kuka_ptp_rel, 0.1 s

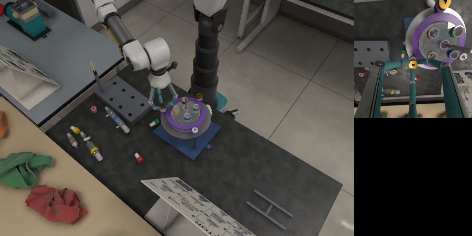R joints 84 3 -98 81 -96 81 -166, 443 161 195, 0 0 -100, 42 91 0, 22, tips 0 -16 199, 14 11 198, -16 8 199. Torso joints 445. Base. Camera 861 740 1130, -37 -43 -82, -74 67 -2

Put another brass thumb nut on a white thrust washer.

PTP_REL {A1 -0.25, A2 -0.04, A3 -0.18, A4 -0.14, A5 -0.20, A6 -0.24, A7 -0.04}
GRIP(7.2)
